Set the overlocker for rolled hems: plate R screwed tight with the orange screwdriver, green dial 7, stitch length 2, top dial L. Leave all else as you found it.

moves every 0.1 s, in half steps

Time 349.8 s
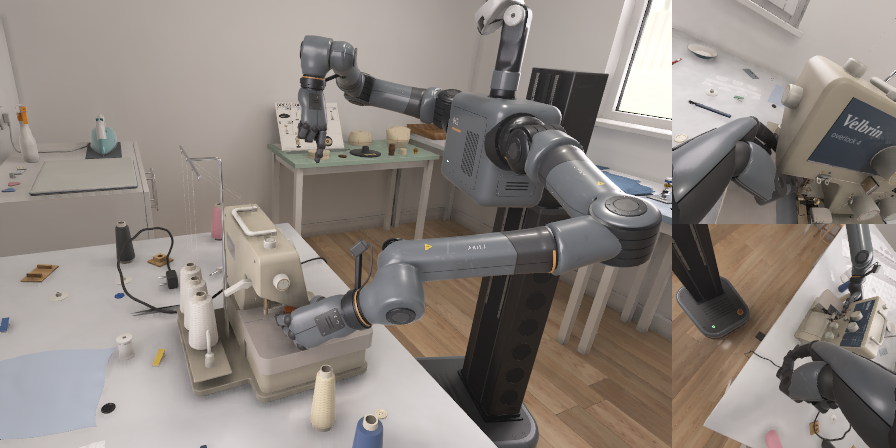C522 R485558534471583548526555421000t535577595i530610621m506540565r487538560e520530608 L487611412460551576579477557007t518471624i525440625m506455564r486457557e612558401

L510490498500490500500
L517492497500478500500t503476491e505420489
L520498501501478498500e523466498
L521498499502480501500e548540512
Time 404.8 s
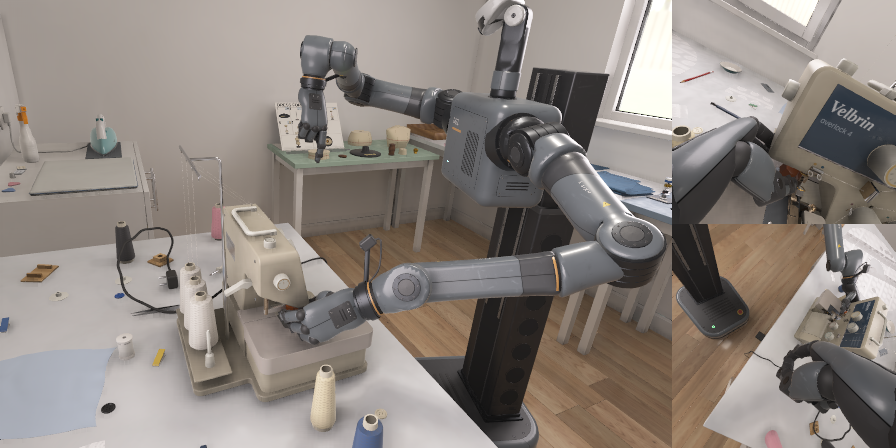C522 R485558534471583548526555421000t535577595i530610621m506540565r487538560e520531608 L487611414443549565568485572007t516471623i525441625m506455564r486457557e620569405

L498502495501530498500
L497504496501522498500
L498502495498518499500e443416488
L500500491498516499500
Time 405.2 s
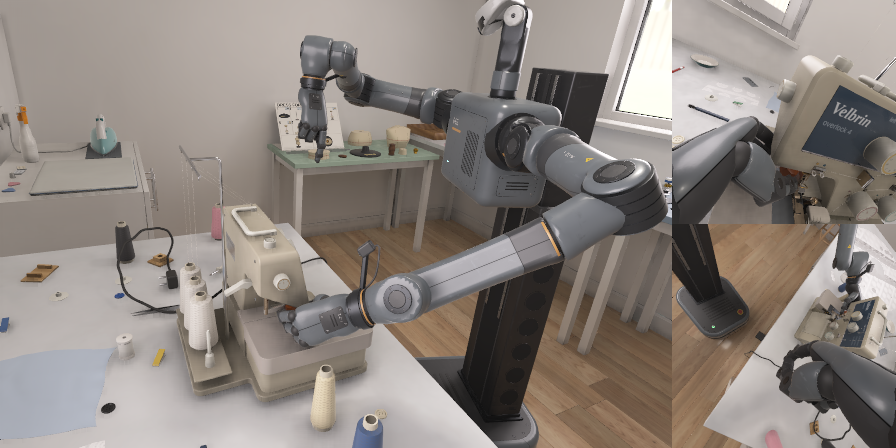C522 R485558535471583548526555421000t535577595i530610621m506540565r487538560e520531608 L487611414454550574579485559007t517471623i525441625m506455564r486457557e608544399

L501500494500512500500
hold
L500498500
L500494500
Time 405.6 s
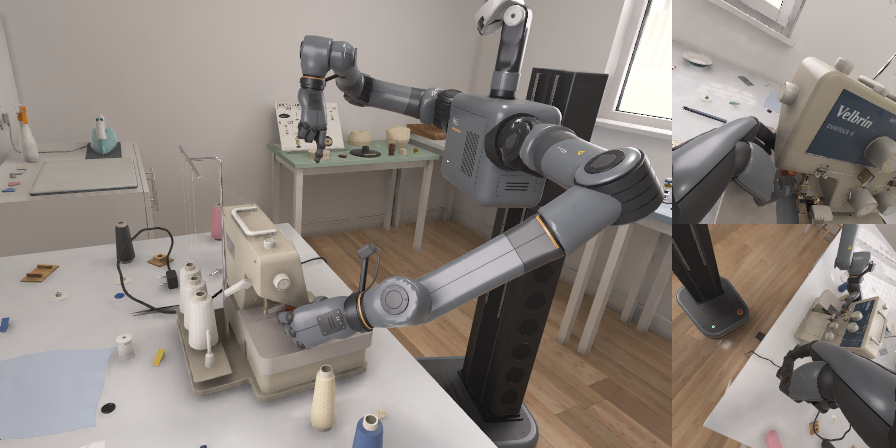C522 R485558534471583548526555421000t535577595i530610621m506540565r487538560e520531608 L487611413457550575581485556007t516471623i525441625m506455564r486457557e604540399

L498492504500494500500
L499496506500488500500
L500502513501488498500
L502502510501484498500
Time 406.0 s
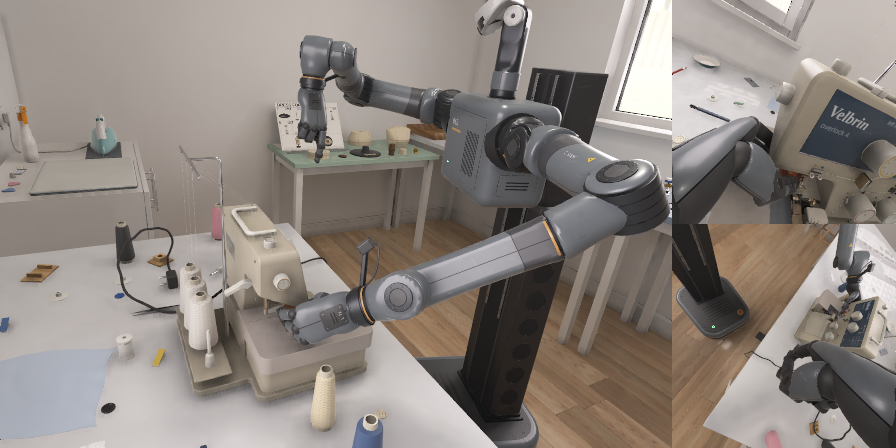C522 R485558534471583548526555421000t535577595i530610621m506540565r487538560e520531608 L486611415452550572577484562007t516471623i525441625m506455564r486457557e609544399

L505498504500478500500
L509496495499470502500e571654546
L504494495497468501500e552646558
L503496499500468500500
